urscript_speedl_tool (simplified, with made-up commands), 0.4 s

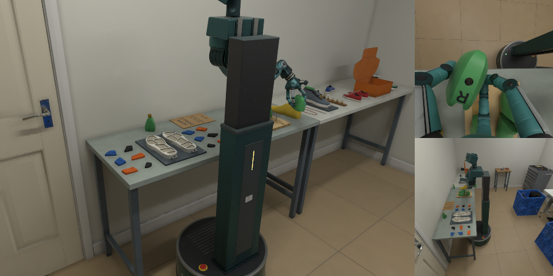R 541 611 1855, 12 93 -33, -98 7 -16, 35, tips 0 -64 152, 5 3 151, -8 4 153. Base. Camera 776, 1 42 91, 100 -3 0

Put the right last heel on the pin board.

speedl(in_tool([-0.022, 0.019, -0.002, 0.02, 0.00, -0.08]), a=5)
rq_move(220)
set_thumb([0.000, 0.000, 0.000])
set_index([0.000, 0.000, 0.000])
set_middle([0.000, 0.000, 0.000])
set_base([0.000, 0.000, 0.000])
